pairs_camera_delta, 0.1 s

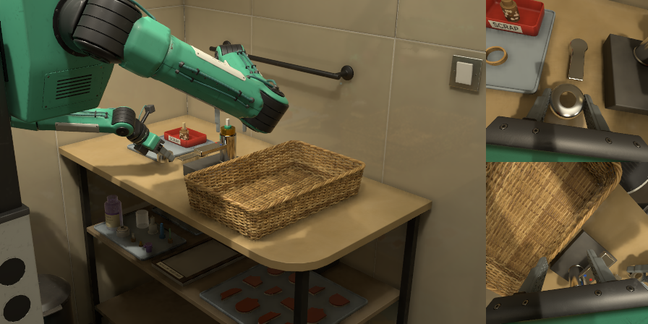R -35 -102 1810, 0 93 36, -100 2 -4, 66. L -257 -23 2028, 53 49 69, 67 26 -69, 52. Base. Camera 771, 0 -93 -37

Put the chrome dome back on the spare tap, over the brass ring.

R: position x=+17 y=+18 z=-36 rotation rx=-0.5 ry=-8.0 rz=-2.9 | L: position x=+1 y=-13 z=-5 grip=-10
